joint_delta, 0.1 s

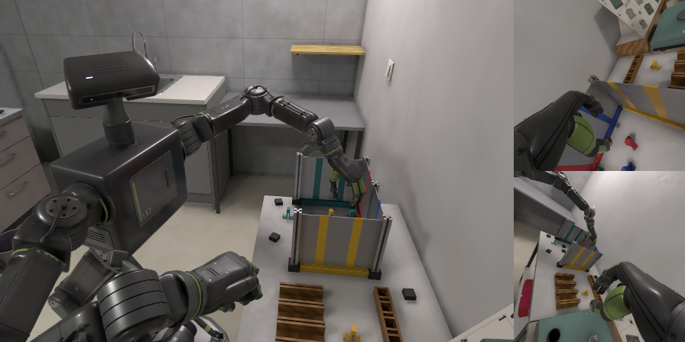R joints 65 66 -35 105 119 -74 -31, 434 -225 337, 12 32 -94, 33 88 34, 17, tips 15 31 124, 24 63 125, 6 63 125, -10 40 66, -21 40 59. L joints 117 66 -119 99 91 -45 13, 541 319 214, 6 0 -100, -93 37 -5, 48, tips 15 -15 124, 23 -78 125, 6 -78 125, -10 -40 66, -21 -39 59. Torso joints 392. Base. Camera 605 -554 793, -33 80 -50, 93 37 0

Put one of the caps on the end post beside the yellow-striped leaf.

R500500500500500500500501t500499500m500500500r500500500l500500500 L474538513526563506358500t500500500i500500500m500500500r500500500l500500500 B500500500
